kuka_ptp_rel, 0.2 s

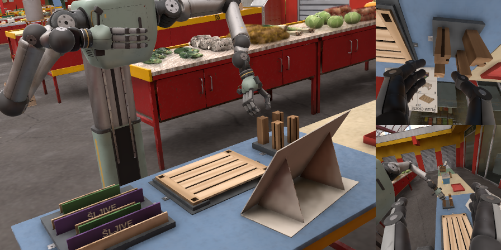R joints 22 47 12 129 -68 38 168, 407 -125 559, 4 100 -8, 100 -4 -8, 126, tips 0 -75 145, 23 74 147, 0 74 147, -23 74 147. L joints 28 93 -65 124 -23 -26 11, 443 419 165, 53 -4 -85, 6 100 -2, 52, tips 0 36 145, 23 -34 147, 0 -34 147, -23 -34 147. Torso joints 910. Base. Camera 1643 -779 722, -78 53 -34, 59 80 -10

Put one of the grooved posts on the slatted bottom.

L: PTP_REL {A1 -2.06, A2 -1.67, A3 -1.83, A4 -2.04, A5 4.41, A6 -1.02, A7 -3.31}
L: GRIP(50.5)
